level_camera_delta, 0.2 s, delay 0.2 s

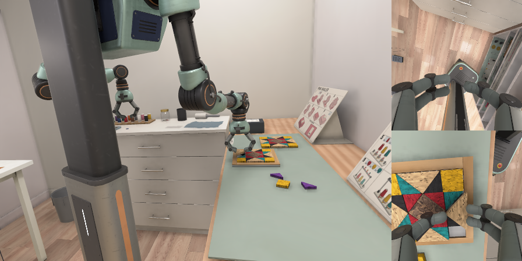R 175 348 960, 0 100 0, -98 0 21, 31, tips 0 -25 130, 12 23 131, -12 23 131. L -371 180 1133, 1 100 0, 100 -1 3, 22, tips 0 20 130, 12 -19 131, -12 -19 130. Base. Camera 390, -2 24 97, 100 8 0

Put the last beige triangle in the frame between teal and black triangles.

R500502503500498500485t500505498i500495498m500495498 L500500499500500500501i500500500m500500500 B500500500
